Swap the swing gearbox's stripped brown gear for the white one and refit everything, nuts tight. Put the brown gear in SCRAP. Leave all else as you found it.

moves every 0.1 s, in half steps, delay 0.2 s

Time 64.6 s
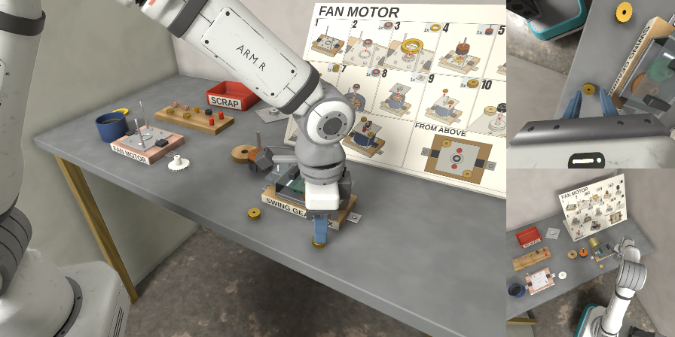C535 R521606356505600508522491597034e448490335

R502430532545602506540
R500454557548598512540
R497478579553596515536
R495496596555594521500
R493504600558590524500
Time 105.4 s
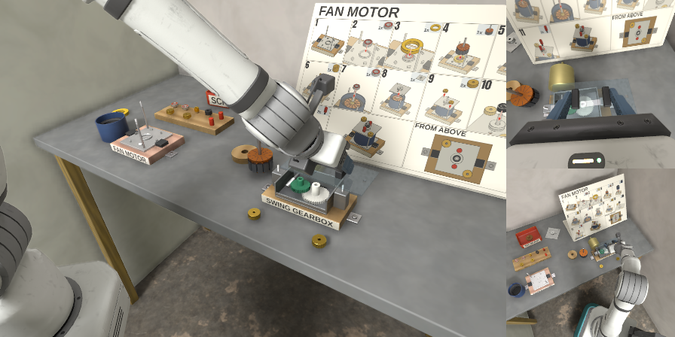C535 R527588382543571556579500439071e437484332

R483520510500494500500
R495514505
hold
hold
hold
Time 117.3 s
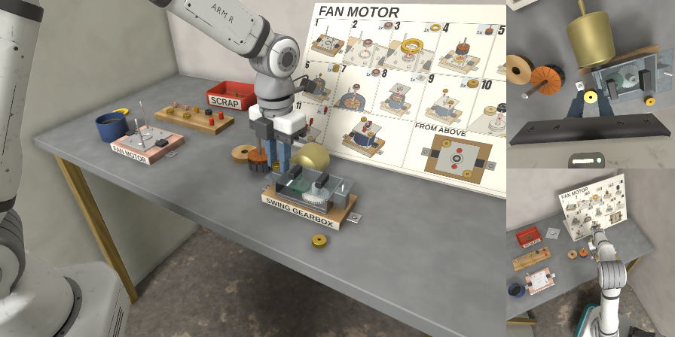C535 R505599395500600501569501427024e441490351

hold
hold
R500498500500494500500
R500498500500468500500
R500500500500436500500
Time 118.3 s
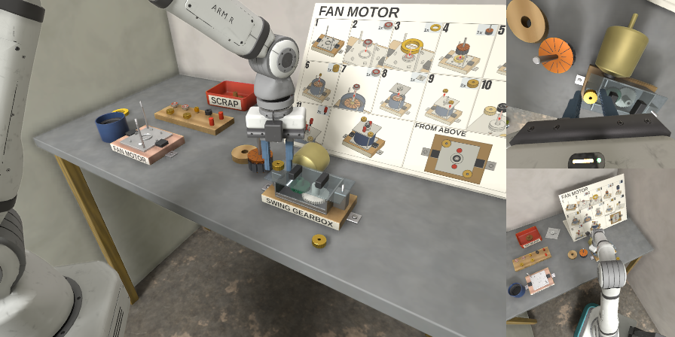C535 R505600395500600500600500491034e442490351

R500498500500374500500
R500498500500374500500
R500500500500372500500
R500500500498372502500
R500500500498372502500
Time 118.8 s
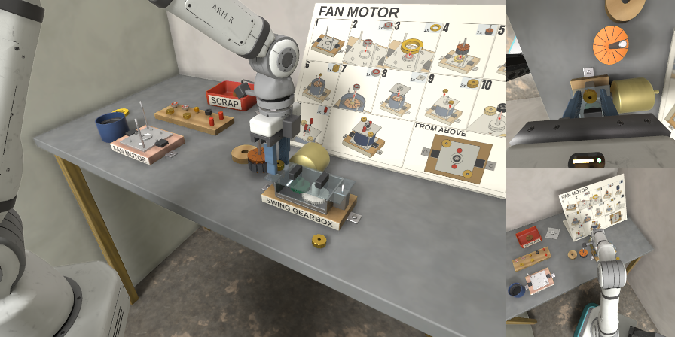C535 R505600395500600500552500586034e441490351

R500500500500372502500
R500500500500372500500
R500500500500374500500
R498500500500374500500
R500500500500372502500
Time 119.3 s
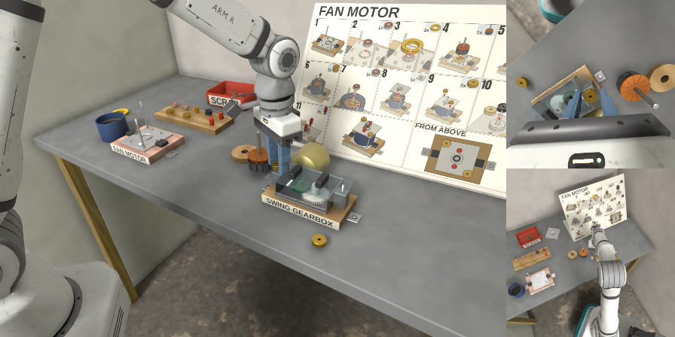C535 R505600395500600500445500584034e442490352

R500498498500372502500
R500498500500372500500
R500500500500374500500
R500500500500372500500
R500500500498372500500
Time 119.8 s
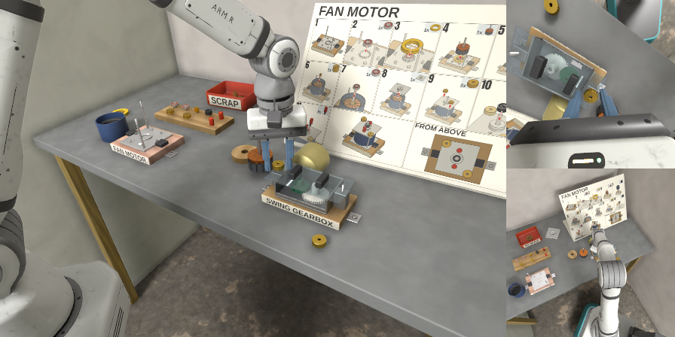C535 R505600395500600501401500487034e441490351

R500498500500372500500
R498498500500374502500
R500500500500374502500
R500500500500376500500
R500500500500390500500
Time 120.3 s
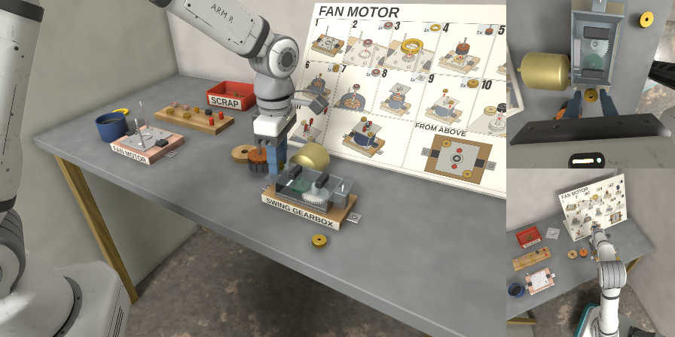C535 R505599395500600500468500405034e441490351

R500500500500410500480
R500500500500446500500
hold
hold
hold
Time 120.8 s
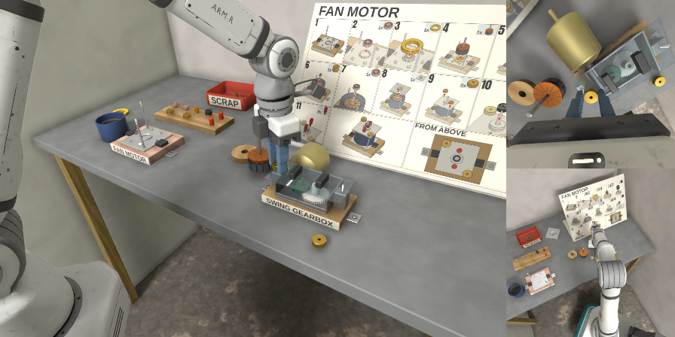C535 R505600395500600500541500409025e441490351

hold
R498498502500506500500
R498498502500532500500
R498498502500566500500
R498498502500598500500
R498498502500618500500
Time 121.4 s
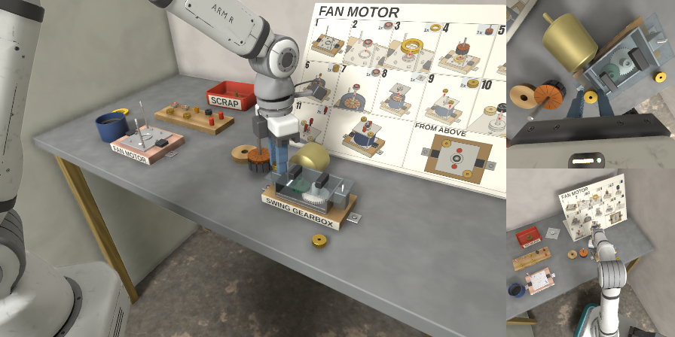C535 R505600395500600500529500404024e441490351

R498498502500628498500
R498498502500630498500
R498498502500630498500
R500498502500630498500
R500498502500630498500
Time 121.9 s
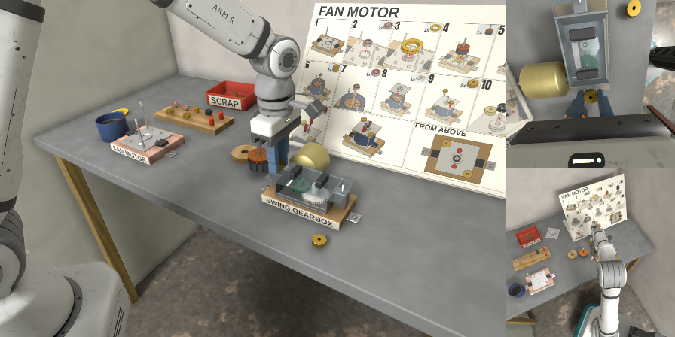C535 R505600395499600500432500426024e442490351

R500498502500630498500
R500498502498630498500
R500498502497630496500
R500498502497628496500
R500498502497628496500
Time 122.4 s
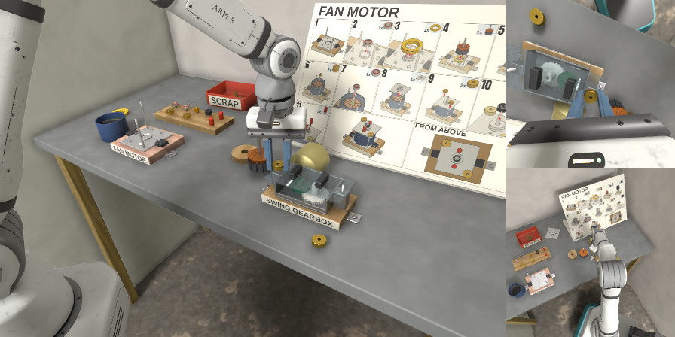C535 R505600395499600501404499529024e442490351

R500498502497630496500
R500498502497630496500
R500498502498630498500
R500498502498630498500
R500498502496630499500
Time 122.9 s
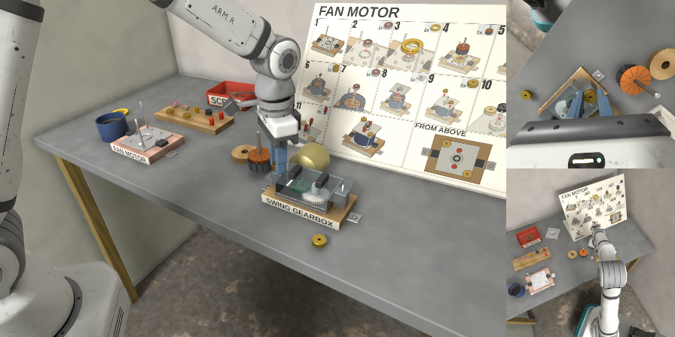C535 R505600395499600501483499599024e442490351

R500498500496630499500
R500498500496630499500
R500498500498630500500
R500498500498628500500
R500498500498628500500
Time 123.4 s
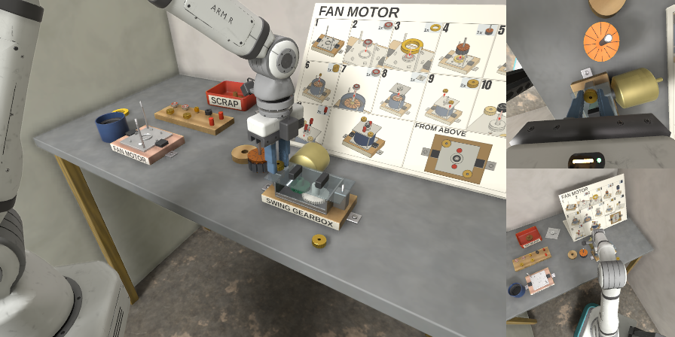C535 R505600395500600501582499557024e441490351

R500498500498628500500
R500498500498624500500
R500498500500610500500
R500498500500590500500
R500498500500552500500
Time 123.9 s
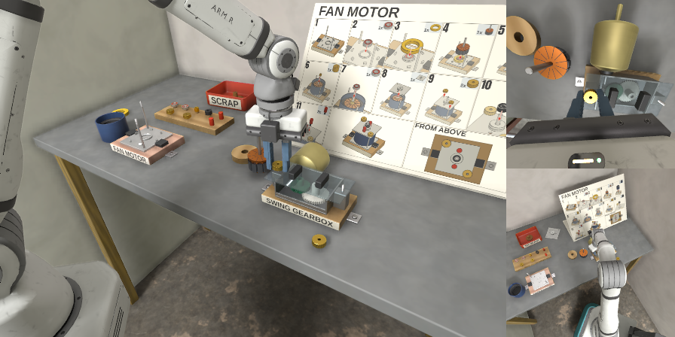C535 R505600395500600501588500453024e441490351

R500498500500520500500
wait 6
R500496502
hold
hold
R500496502500500500510
hold
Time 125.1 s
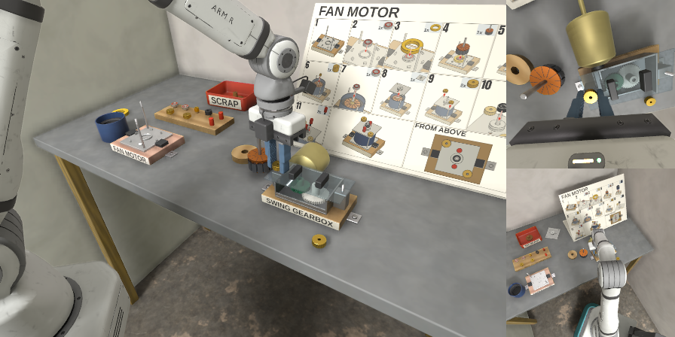C535 R505600395500600500569500427024e441490351

R498498500
hold
R500500500500484500500
R500500500498452500500
R500500500498418500500
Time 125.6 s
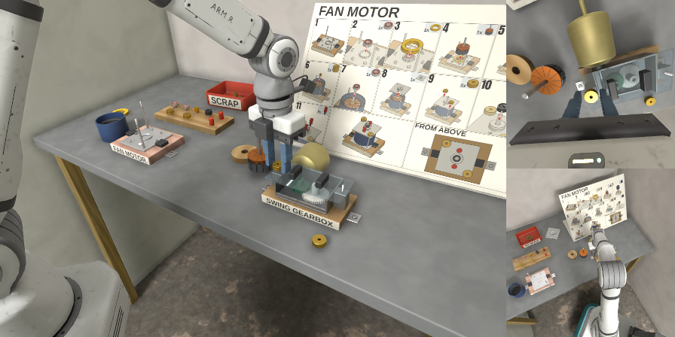C535 R505599395500600500569500427034e441490351

R500500500500392502500
R500500500500378502500
R500500498500374502500
R500500500500372500500
R500500500500372500500
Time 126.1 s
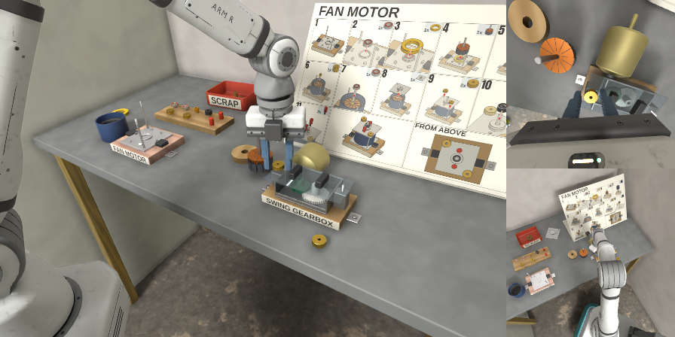C535 R505599395500600500600500491034e441490351

R500500500500372502500
R500500500500374502500
R500500500500374502500
R500498500500372500500
R500498500500372500500
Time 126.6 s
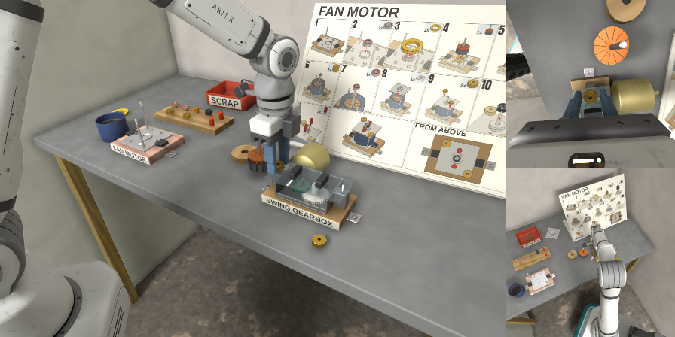C535 R505600395500600500551500586034e442490351

R500500500500372500500
R500500500498372500500
R500500500498372500500
R500500500500374502500
R500500500500374502500
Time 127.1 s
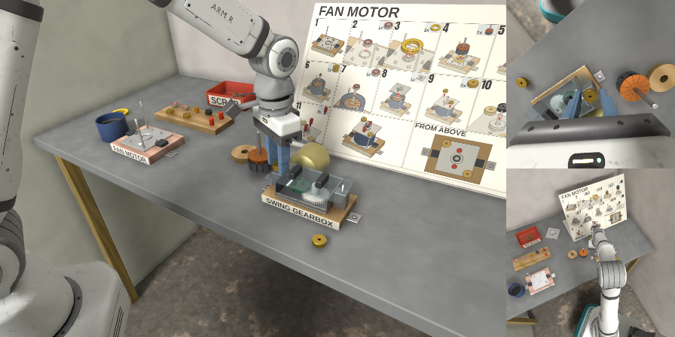C535 R505599395500600500445500584034e441490351

R500500500500372500500
R500500500500372500500
R500498500500372500500
R500498500498374502500
R500500500498372500500
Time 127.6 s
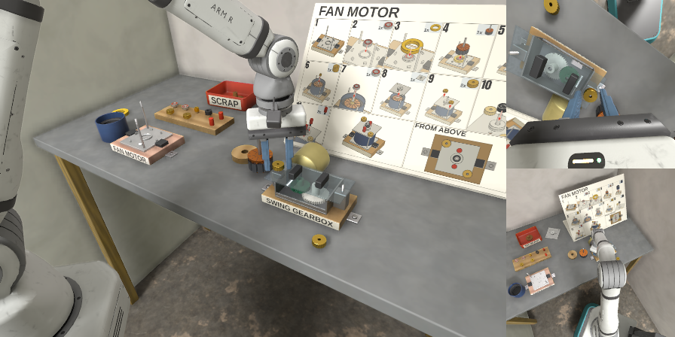C535 R505600395500600500401500487034e441490351

R500500500500372500500
R500500498500372502500
R500500498500374502500
R500500500500382500500
R500500500500398500500
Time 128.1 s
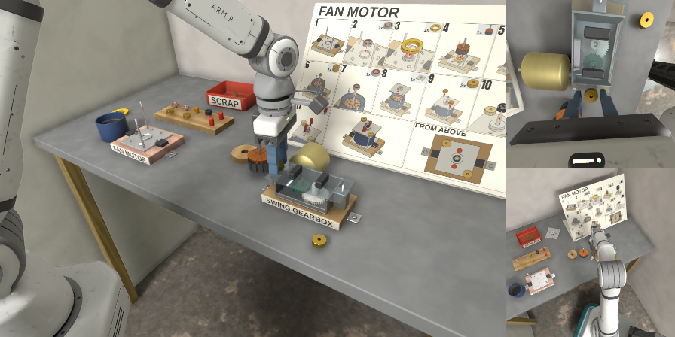C535 R505599395500600500468500405034e441490351

R500498500500428500480
R500500500500466500500
hold
R500500500500500500500
hold
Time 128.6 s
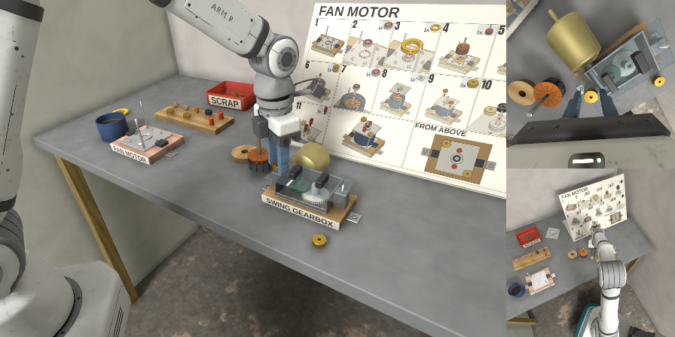C535 R505599395500600500541500409032e441490351

hold
R500500502500518500500
R500500502500548500500
R500500502500582500500
R500500502500608500500
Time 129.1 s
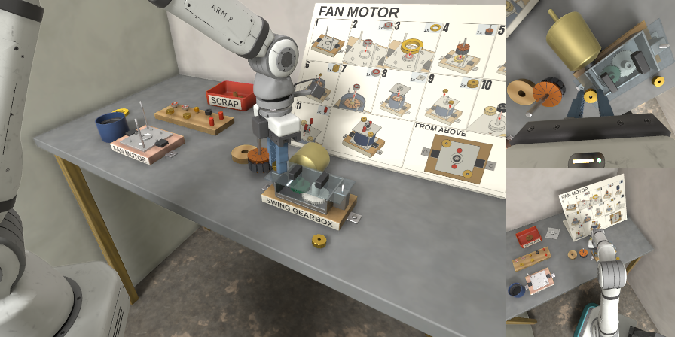C535 R505600395500600500538500407023e441490351

R500500502500624500500
R500500502500628498500
R500500502500628498500
R500500502500628498500
R500500502500630498500
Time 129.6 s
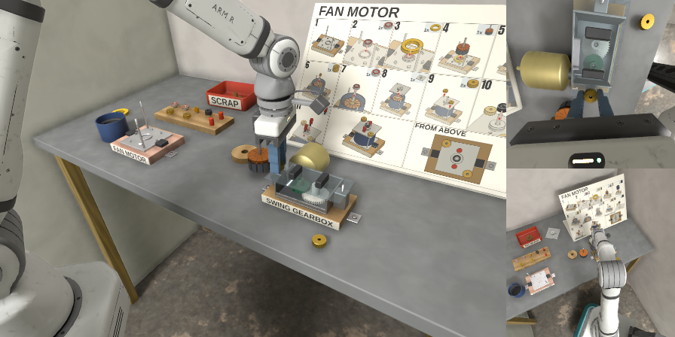C535 R505600395499600500450500413023e442490352

R500500502499630496500
R500500502499630496500
R500500502499628496500
R500500502499628496500
R500500502497630496500
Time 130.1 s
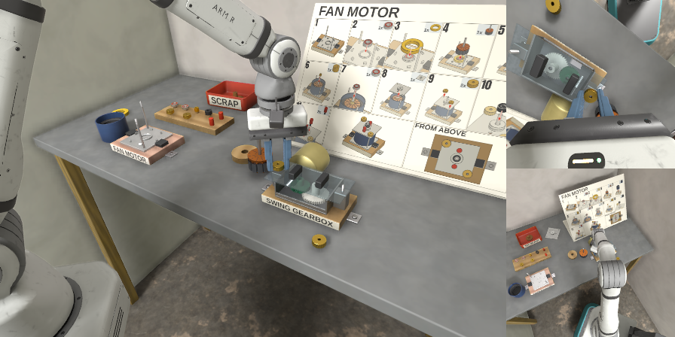C535 R505600395499600500400499507023e442490351

R500500502497630496500
R500500502498628498500
R500500502498628498500
R500500502498630498500
R500500502498630498500
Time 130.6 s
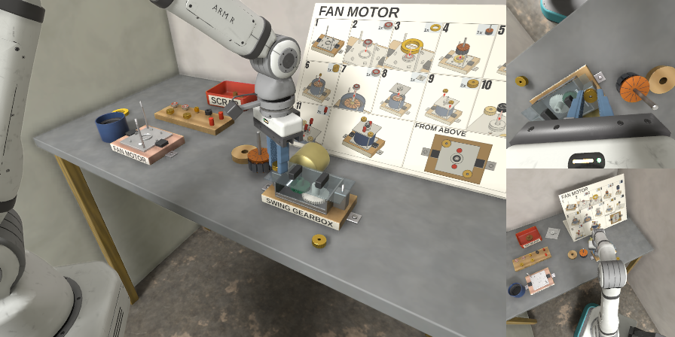C535 R505600395499600501462499593023e442490351

R500500502498630498500
R500500502496628499500
R500500502496628499500
R500500502498628500500
R500500502498630500500
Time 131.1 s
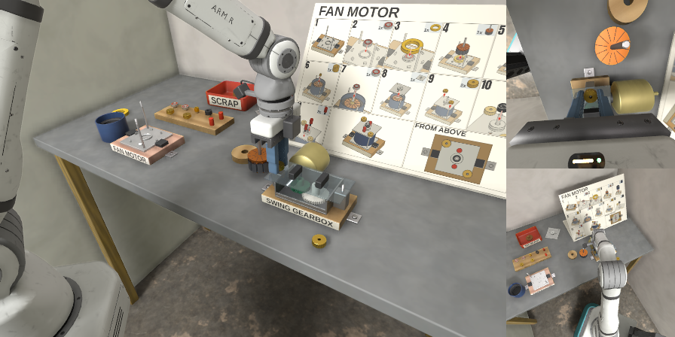C535 R505600395500600501567499574023e441490351

R500500502498630500500
R500500502500630500500
R500500502500620500500
R500500502500602500500
R500498502500572500500
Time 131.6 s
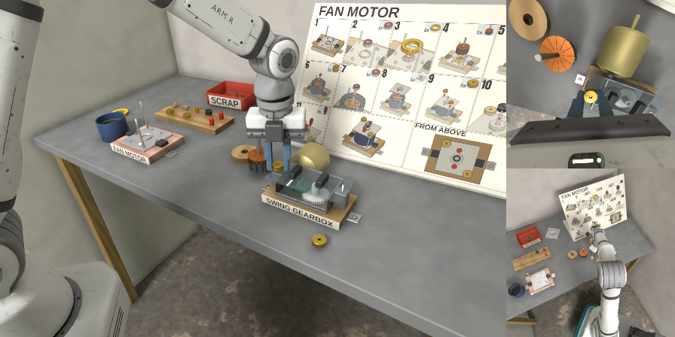C535 R505600395500600501596500472023e441490351

R500498502500536500500
R500498502500512500500
hold
hold
R500498502500500500510
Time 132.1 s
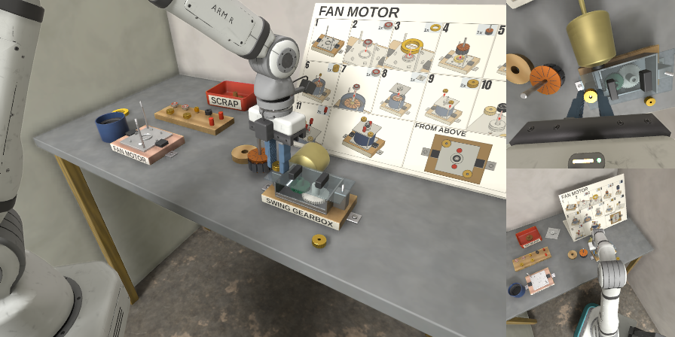C535 R505600395500600501569500428023e441490351

hold
hold
hold
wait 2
R500500500500484500500
R500500500500456500500
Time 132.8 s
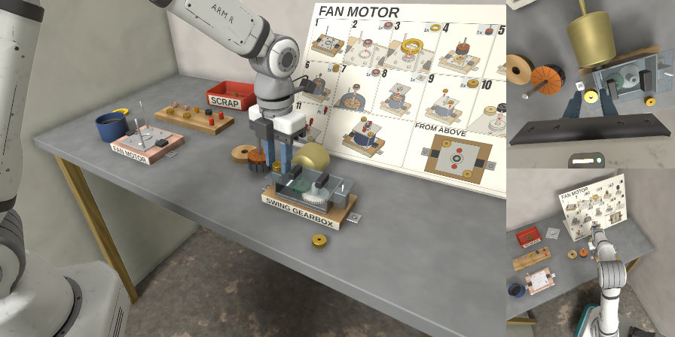C535 R505599395500600501569500427033e441490351

R500500500500424500500
R500500500498398500500
R500500500498386500500
R500500500500382502500
R500500498500380502500
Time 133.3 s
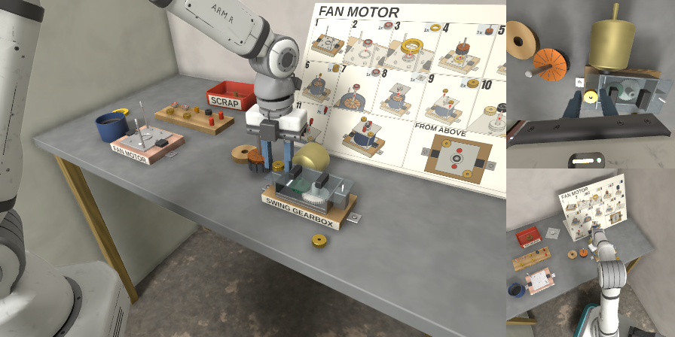C535 R505600395500600500594500467033e441490351

R500500498500380502500
R500500500500380500500
R500500502500380500500
R500500500500380500500
R500500500500380502500
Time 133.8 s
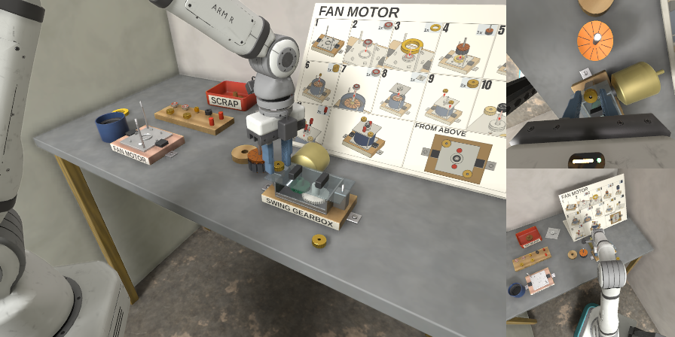C535 R505600395500600500576500565033e442490351

R500500500498380502500
R500500500498380502500
R500500500500380500500
R500498500500382500500
R500498500500390500500
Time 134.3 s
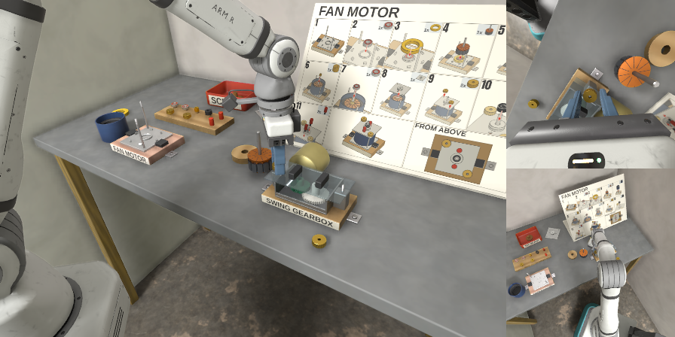C535 R505600395500600500481500598033e442490352

R500500500500404502500
R500500500500434502480
R500500498500468500500
hold
hold
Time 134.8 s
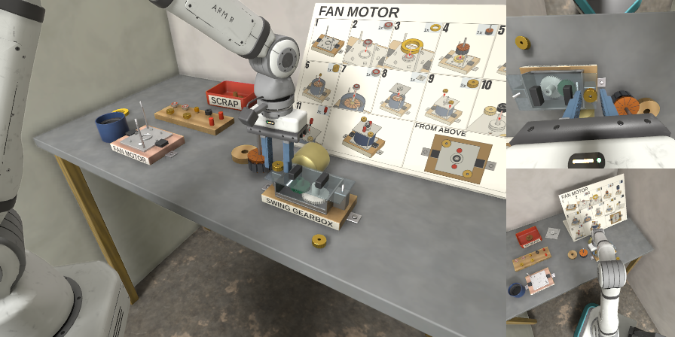C535 R505600395500600500413500549032e442490351

hold
hold
R498500500500516500500
R498500500500546500500
R498500500500578500500
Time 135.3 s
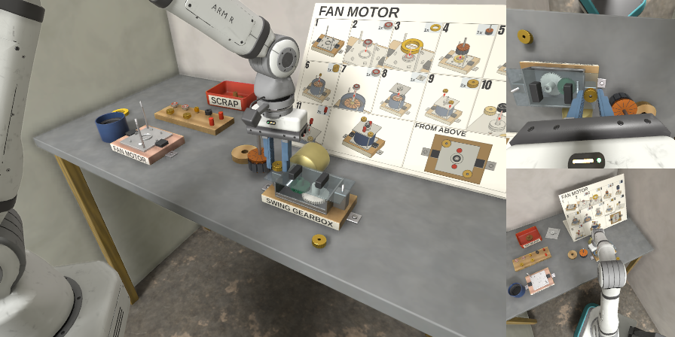C535 R505600395500600500411500545024e441490351

R498500500500604500500
R498500500500618498500
R498500500500624498500
R498500500500624498500
R498500500500624498500
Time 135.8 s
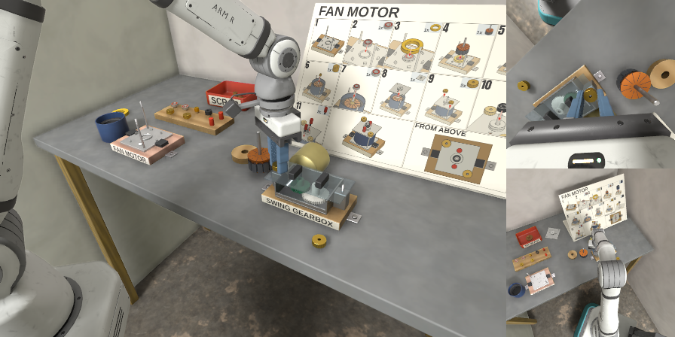C535 R505600395500600500470500595024e442490351

R498500502500624498500
R498500502498624498500
R498500502498624498500
R498500502498624498500
R498500502500616498500
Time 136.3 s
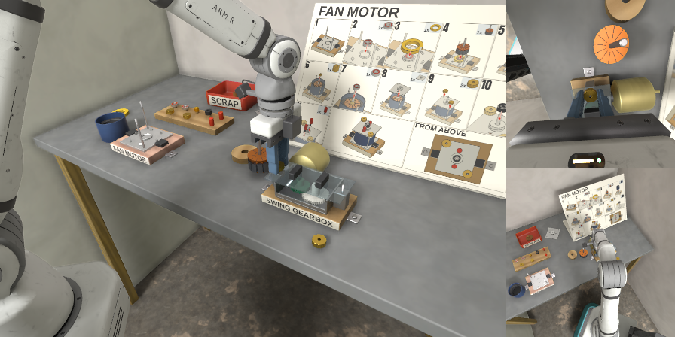C535 R505600395500600501569500572024e442490351

R498500502500602500500
R499500504500574500500
R499500504500538500500
hold
R500500502502506500500
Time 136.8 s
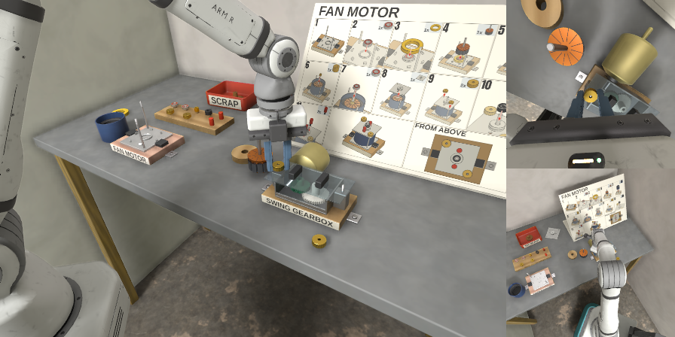C535 R505600395500600499600500501024e442490352

hold
hold
hold
R500500502500518500500
R500500502500538500500
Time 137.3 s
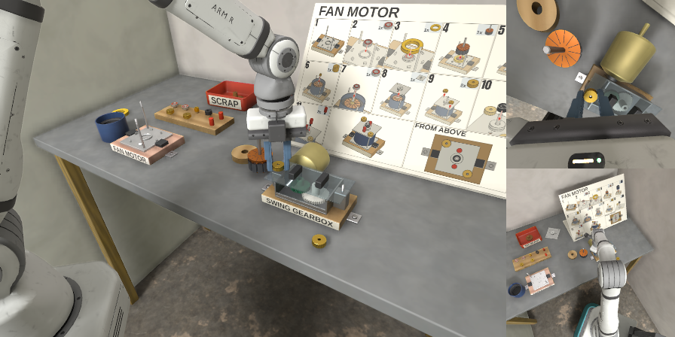C535 R505600395500600500600500498024e442490351

R500500502500556500500
R500500502502566500500
R500500500502570500500
R500500500500570500500
R498500500500564500500
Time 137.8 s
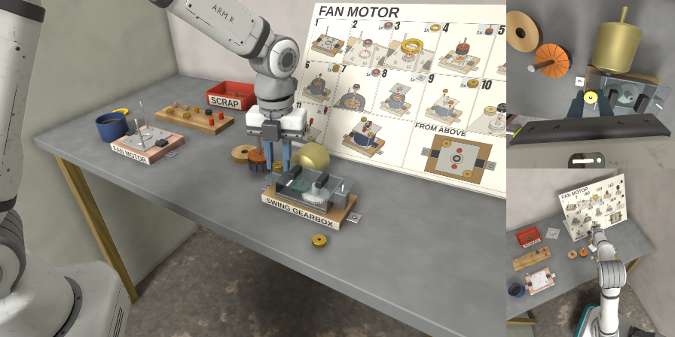C535 R505600395500600500592500462024e442490352

R498500500500554500500
R498500498500536500500
hold
hold
hold
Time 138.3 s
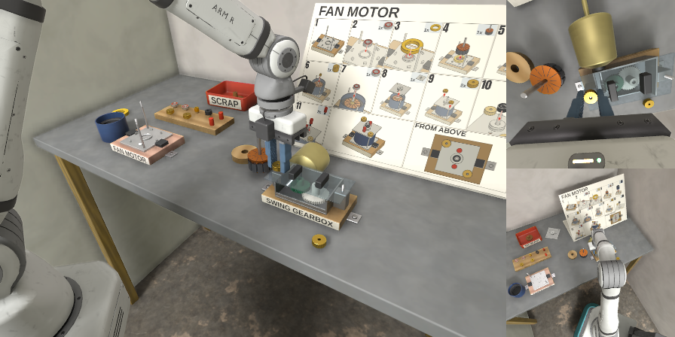C535 R505600395500600500571500429024e442490352

hold
hold
hold
R498498498500502500510
hold
hold
